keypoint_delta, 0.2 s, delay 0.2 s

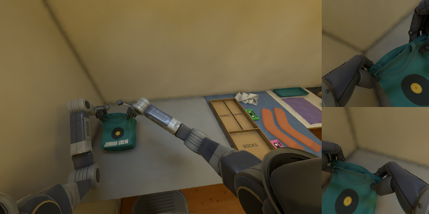R -218 586 416, -48 86 -19, -13 15 98, 5, tips 15 36 124, 21 56 125, 3 55 126, -13 50 122, -28 52 109. L -368 586 398, -2 99 -15, 12 -14 -98, 4, tips 16 -39 123, 21 -57 125, 4 -58 125, -13 -52 121, -27 -54 110. Base. Camera 740, 0 76 65, 100 0 0

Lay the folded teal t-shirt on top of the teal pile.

R498525519502496490504498481t500509497i500496499m500497499r500500500l500500500 L497526520502495486503497477t501487495i499510496m500504499r500499500l500499500 B500500500
